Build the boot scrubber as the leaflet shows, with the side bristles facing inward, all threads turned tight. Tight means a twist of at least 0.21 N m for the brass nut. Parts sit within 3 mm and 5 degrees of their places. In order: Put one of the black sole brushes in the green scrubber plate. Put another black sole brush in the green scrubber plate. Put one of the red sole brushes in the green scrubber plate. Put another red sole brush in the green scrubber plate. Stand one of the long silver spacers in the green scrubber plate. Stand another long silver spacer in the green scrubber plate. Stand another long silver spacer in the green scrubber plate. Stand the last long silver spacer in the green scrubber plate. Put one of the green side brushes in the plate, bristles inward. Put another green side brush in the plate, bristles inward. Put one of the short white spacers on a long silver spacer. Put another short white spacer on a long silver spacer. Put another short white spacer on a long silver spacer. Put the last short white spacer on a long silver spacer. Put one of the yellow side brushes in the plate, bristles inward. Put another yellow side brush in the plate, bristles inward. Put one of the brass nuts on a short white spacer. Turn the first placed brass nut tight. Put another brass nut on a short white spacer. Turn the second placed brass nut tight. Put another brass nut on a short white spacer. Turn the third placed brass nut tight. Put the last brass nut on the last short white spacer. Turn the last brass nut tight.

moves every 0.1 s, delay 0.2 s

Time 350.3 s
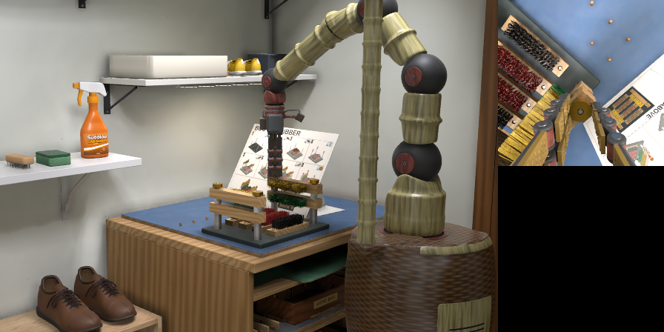C509 R521587778501600500523499597028e587468714

R500499498500565502500
R500499498501566501500
R500499498500566501500
R500499498500565501500
R499499498500565501500
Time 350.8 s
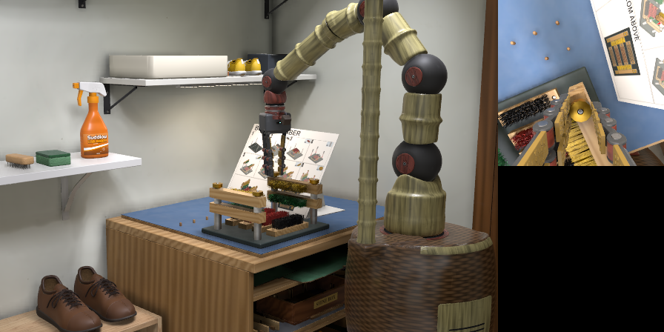C509 R521587778501600500599499510028e587468714

R499499498501566501500
R499499498501566501500
R500499498501565501500
R500498499500565502500
R500498499500566502500
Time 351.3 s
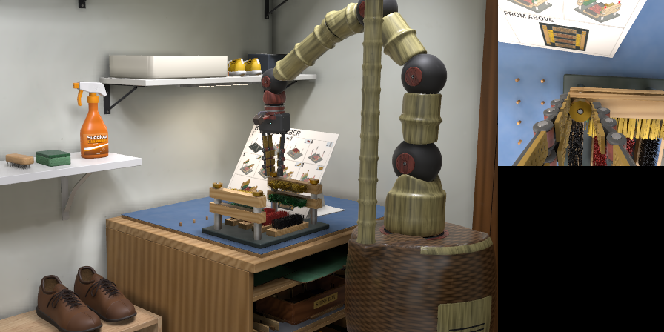C509 R521588777501600500562499421028e587468714

R500498499501566501500
R500498499501563501510
R500498499501549501500
R500498499500533501500
R500498499500517501500
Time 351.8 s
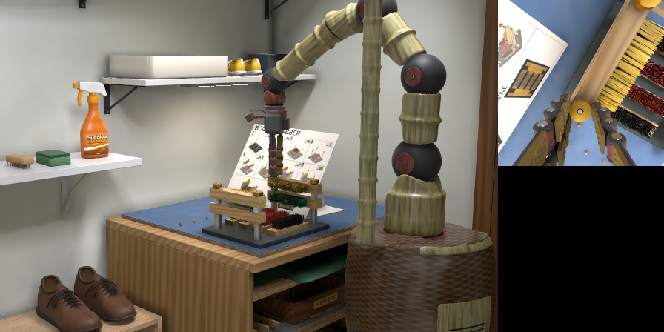C509 R521588777500600500463500407028e587468714

R501498499
hold
hold
hold
hold
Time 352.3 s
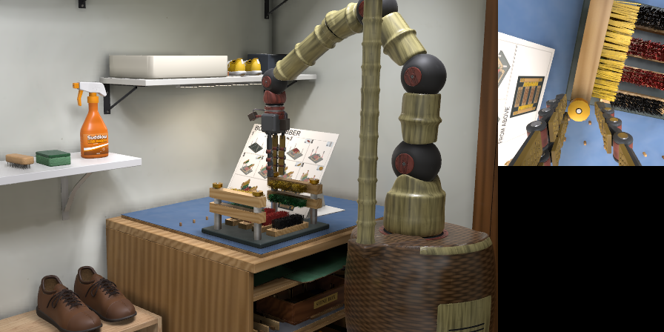C509 R521587777500600500450500414038e587468714

hold
R501499499500485500500
R502499499500469500500
R502498499500452500500
R502498500500442500500
R501498500500437500500
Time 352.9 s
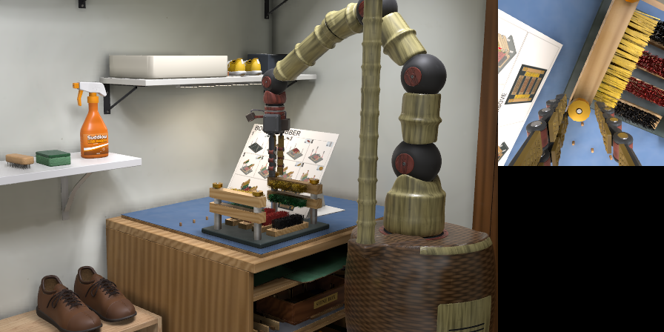C509 R521588777500600500485500401038e587468714

R501499500500436499500
R501498499500436499500
R502498499500435500500
R502498499499435500500
R502498500499436500500
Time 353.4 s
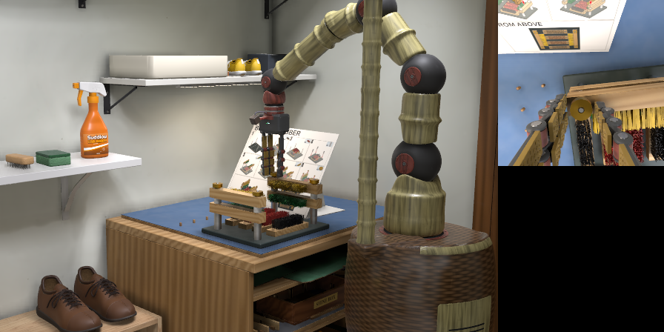C509 R521588777500600500582500442038e587468714

R501499500500436500500
R501498500500436500500
R502498499500435500500
R502498500500435500500
R502499500500435500500
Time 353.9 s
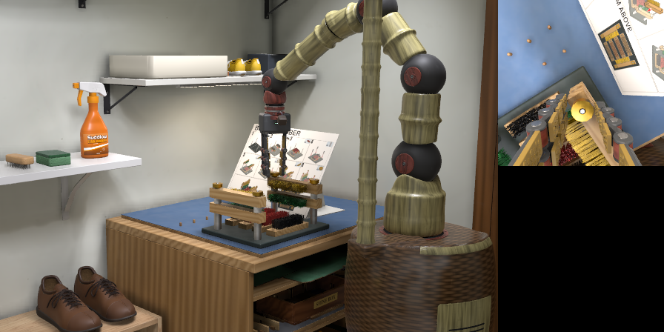C509 R521587777500600500587500548038e587468714

R501499500500436499500
R501499499500436499500
R501498499500436500500
R501498499500436500500
R501498499500435500500
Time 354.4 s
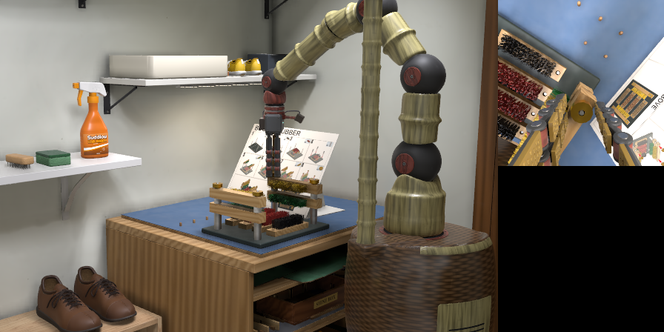C509 R521588777500600500494500600038e587468714

R501499499500435499500
R501498500499435499500
R501498500499436500500
R502498499500436500500
R502499498500436500500
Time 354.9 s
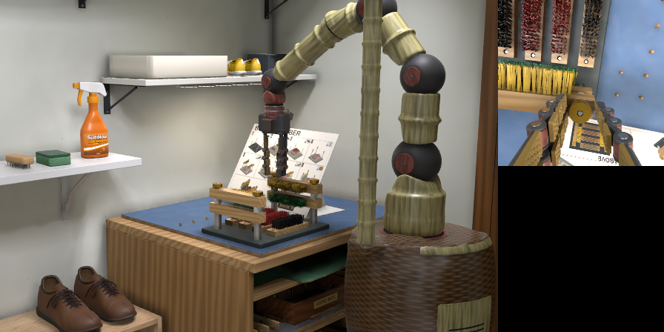C509 R520588778500600500408500538038e587468714

R502498498500438500482
R501498500499452500500
R501498500500468500500
R501499500500484500500
hold
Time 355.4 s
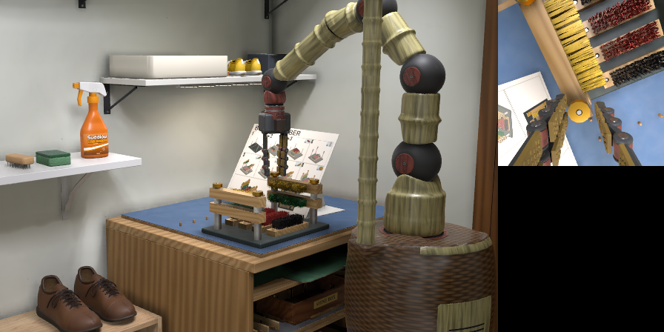C509 R521588777500600500413500451037e587468714

R502498499
hold
hold
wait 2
R500498499500515501500
R500498499500532501500
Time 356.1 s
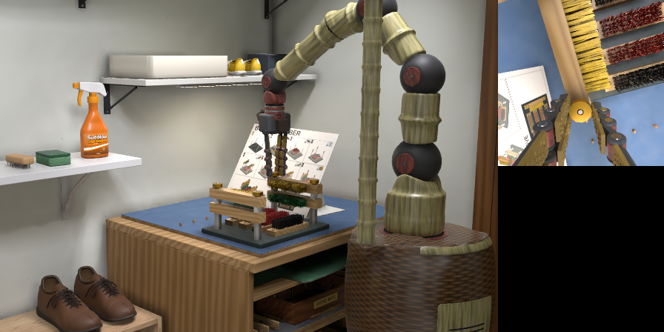C509 R521588777501600500416500446028e587468714

R500498499500549501490
R500498499500559501500
R500498499501564501500
R500498499501565501500
R500498499501566501500
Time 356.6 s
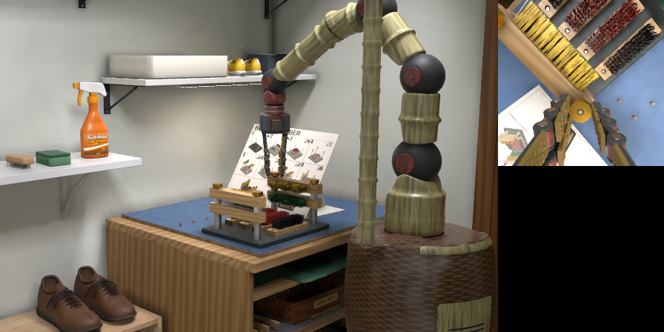C509 R521588778500600500401500513027e587468714

R501498499500566501500
R501498498500566501500
R501498498500566501500
R501498498501566501500
R501498498501565501500
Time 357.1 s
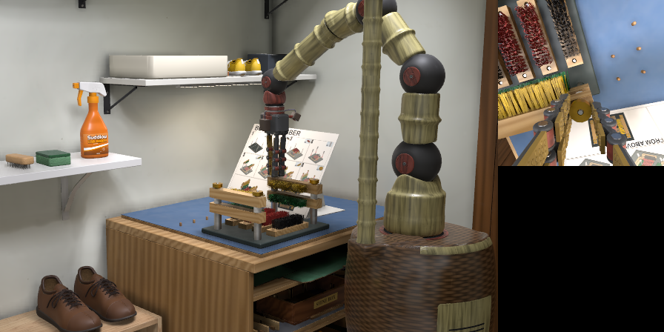C509 R521588778501600500468500595027e587468714

R501498498501565501500
R501498498500566501500
R500498498500566501500
R500498498501566501500
R500498497501566501500
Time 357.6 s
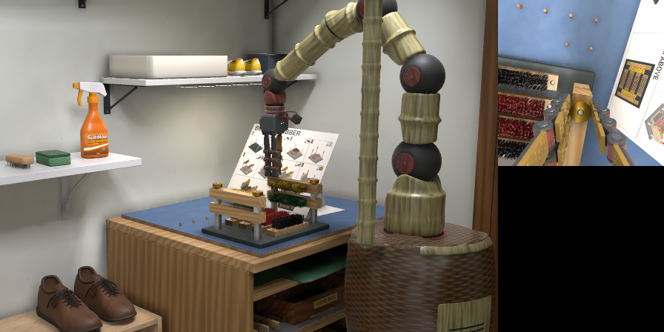C509 R521588778501600500572500570027e587467714

R500498497500566501500
R500498498500566501500
R500498498500565501500
R500498498500565501500
R499498498500566502500
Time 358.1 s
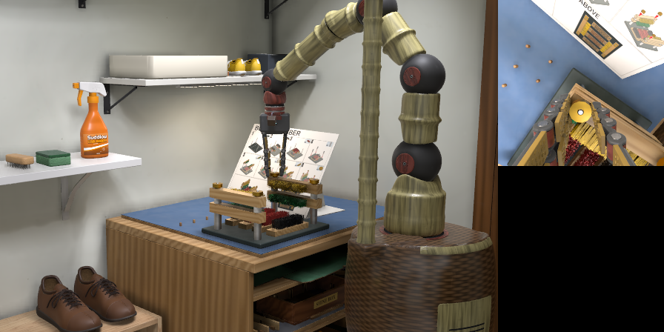C509 R521588778501600500594499466027e587467714

R499498498501566502500
R499498498501566501500
R499498498501566501500
R499498498501563501510
R500498499501549501500
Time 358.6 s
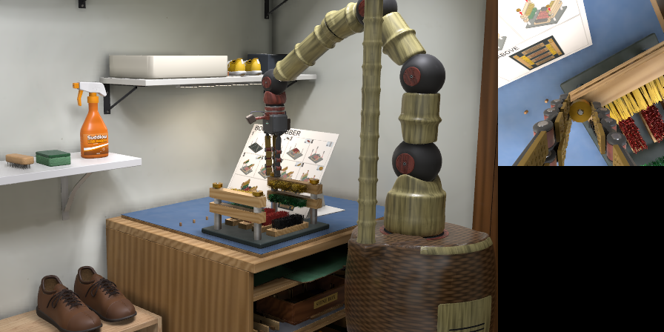C509 R521588777501600500499500400027e587468714

R500498499500533501500
R500498499500517501500
hold
hold
hold
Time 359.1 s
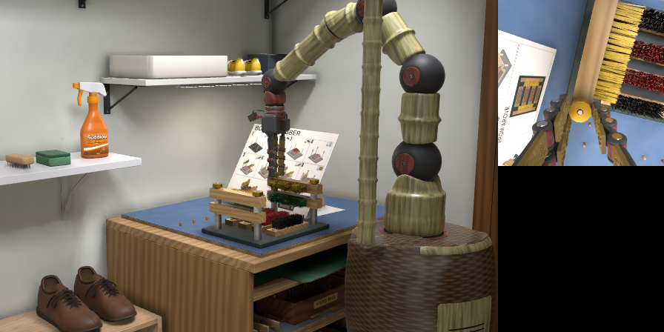C509 R521588777500600499450500413034e587468714

hold
hold
R501498499
hold
hold
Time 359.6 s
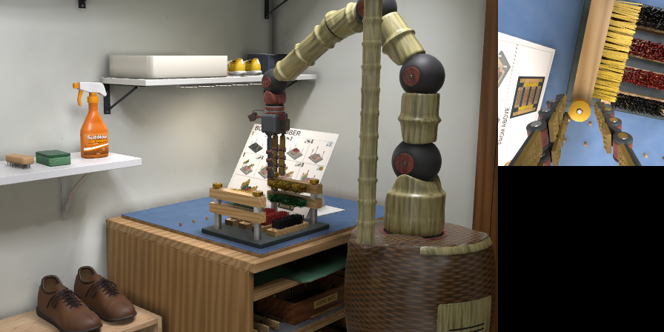C509 R521588777500600499450500413038e587467714

hold
R502498500500487500500
R502498499500471500500
R501499499500456500500
R501499499500447500500
R501498500500442500500
R502498500500440500500
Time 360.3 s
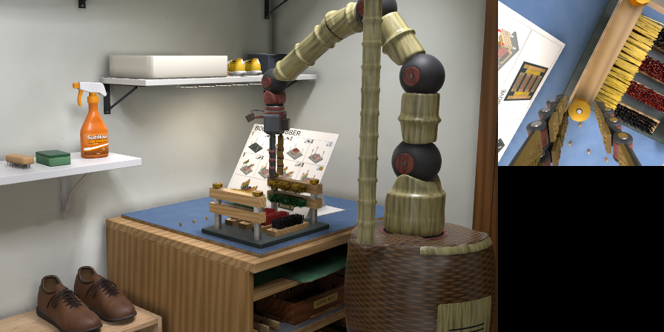C509 R521588777500600500491500400037e587467714

R502498500500440500500
R502498499500440500500e498504502
R501498500499440500500
R502498499499440499500
R501498500500441500500
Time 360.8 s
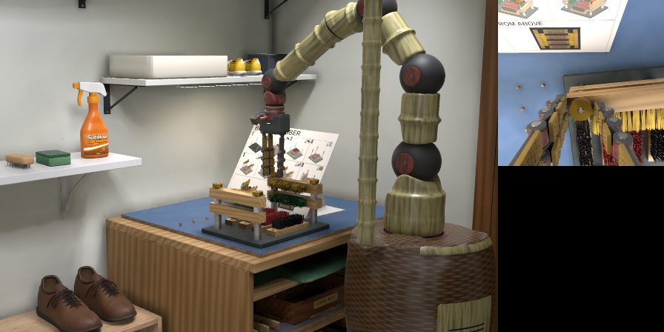C509 R521588777500600500587500451038e587468714

R501499499500441500500
R502499500500441500500
R502498500500440500500
R501498500500440500500
R501498499500440500500
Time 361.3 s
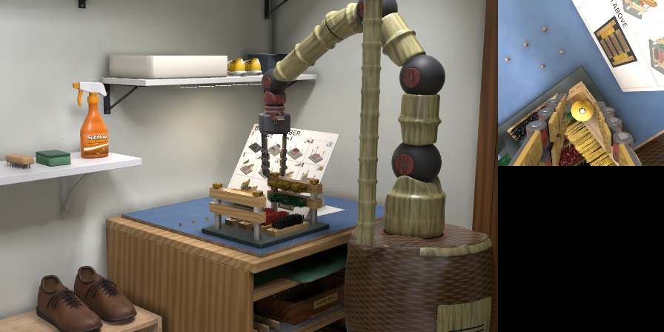C509 R521588777500600500592500540038e587468714

R501498499500441499500
R501498500500443499482
R501498500500455500500
R502499500500470500500
R502499499500486500500
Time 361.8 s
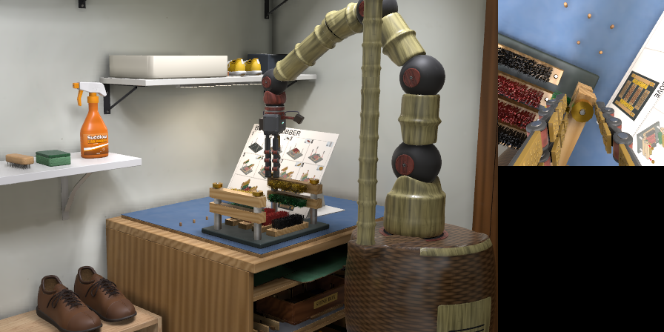C509 R521588777500600500514500599038e587468714

R501498499500495500500
hold
hold
R501498498
hold
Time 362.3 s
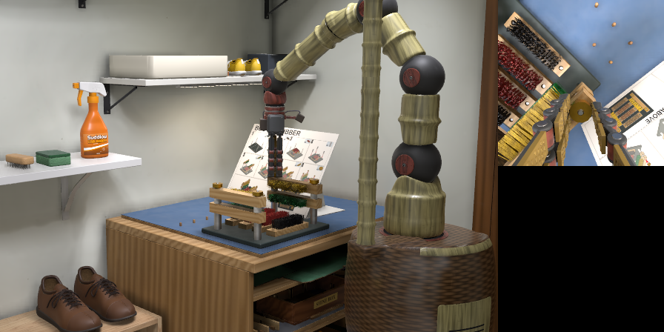C509 R521588778500600501495500600028e587468714

hold
R501498498500514500500
R501498498500530501500
R501498498500546501500
R501498498500555501500
R501498498500560500500
R501498498500561501500
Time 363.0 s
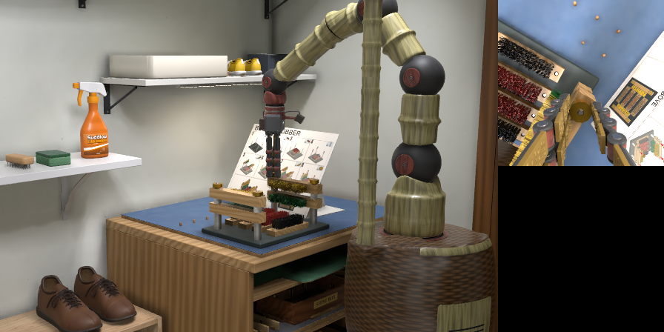C509 R521588778500600500539500592028e587468714

R501498498500562501500
R500498497500561501500
R500498498500555501500
R500498498500547501500
R500498498500538501500
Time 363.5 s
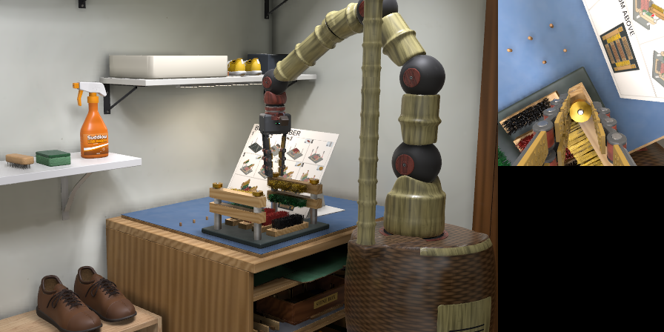C509 R521588778500600500599499514028e587468714

R500498498500532501500
R500498498500529501500
R500498498500529501500
R500498498500529501500
R500498498500529501500
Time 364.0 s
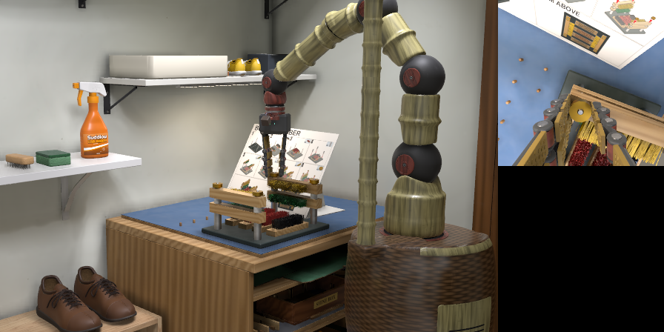C509 R521588778501600500590500456028e587468714

R500498498500528501500
R500498499500528501500
R500498499500529501500
R500498499500529501500
R500498499500529501500
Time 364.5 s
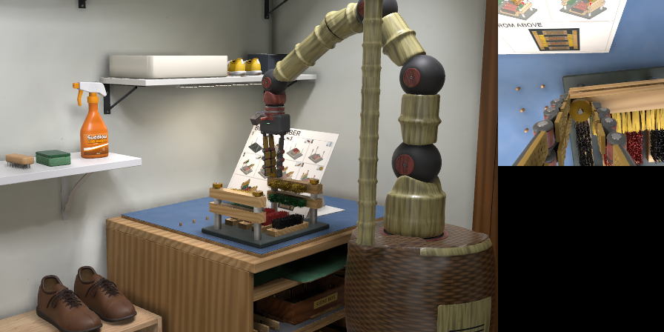C509 R521588777501600500560500420028e587468714

R501498499500527500500
R502498499500521500500
R503498499500515500490
R503498499500511500500
R503498498500510500500
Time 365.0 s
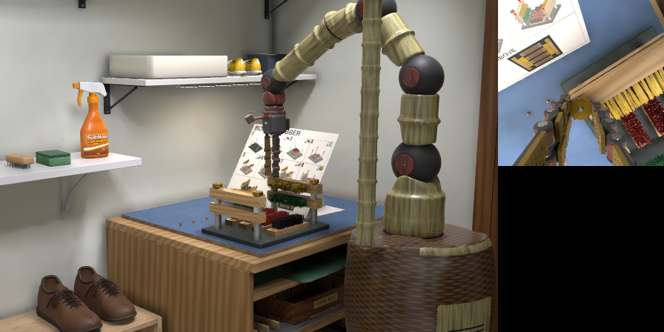C509 R520588777500600500522500402027e587468714

R503498498500510500500
R502498499500497500500
hold
hold
hold
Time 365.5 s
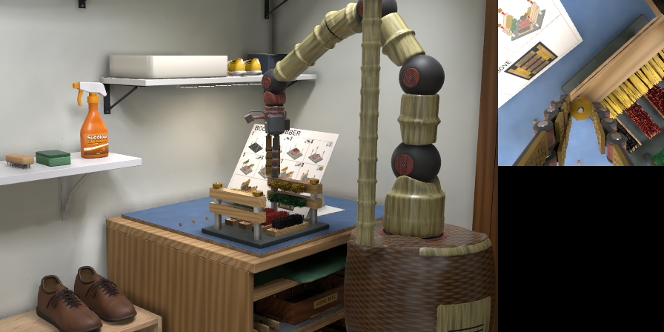C509 R521588777500600500515500401027e587468714

hold
R501498500500507500500
R501498499500515500500
R501498499500520500500
R501498499500521500510
R502498499500516500500
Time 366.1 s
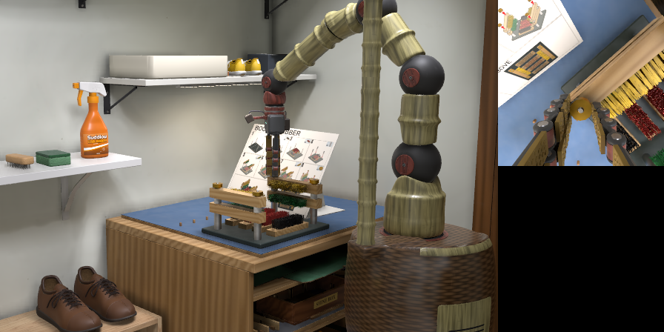C509 R520588778500600500504500400028e587468714

R502498499500510501500
hold
hold
hold
R501499500
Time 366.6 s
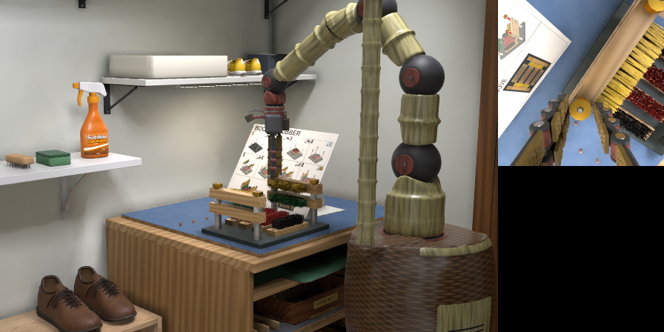C509 R521588777500600500485500401037e587468714

hold
hold
hold
R502487499e498492501
R503474498500500500523
R508461493
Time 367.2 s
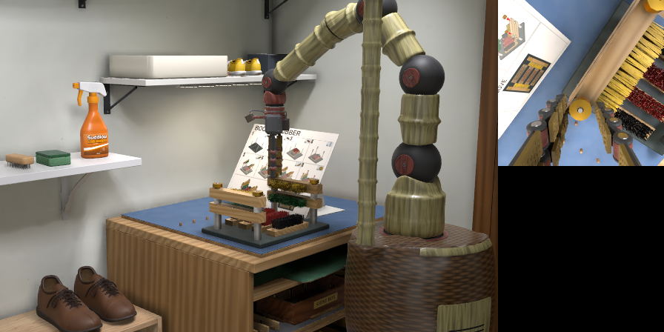C509 R521587777500600500485500401037e587467714

R515461486
R516462484
R515468486
R511478490500500499500
R507484494
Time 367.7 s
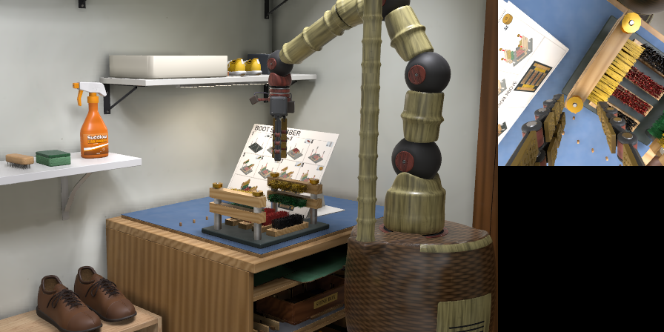C509 R525571772499600500485500401053e597461705

R504492497
hold
R502498499
hold
hold
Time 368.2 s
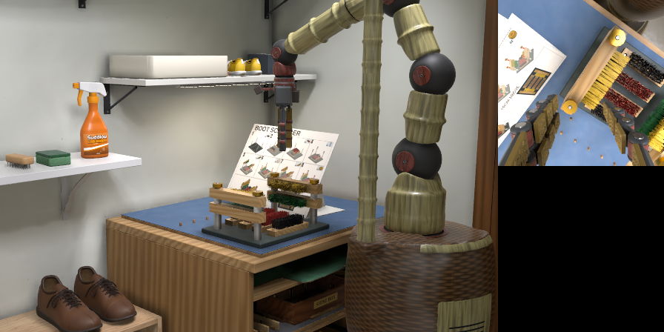C509 R528566770500600500485500401060e599460702

hold
hold
hold
hold
hold
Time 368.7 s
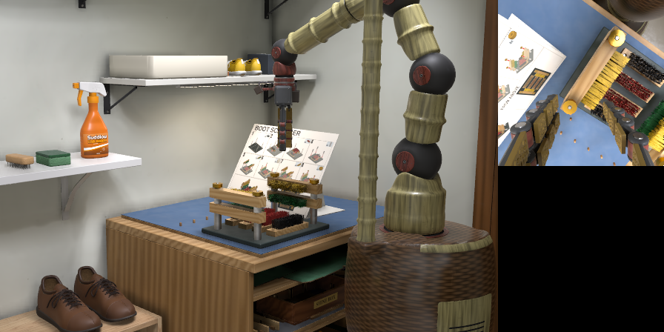C509 R528565770500600500485500401060e599460702

hold
hold
hold
hold
hold
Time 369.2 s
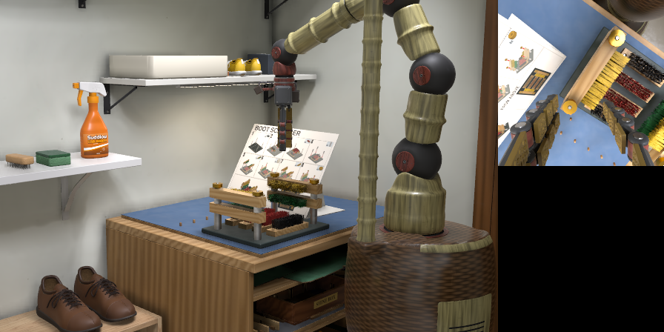C509 R528565770500600500485500401060e599460702

done
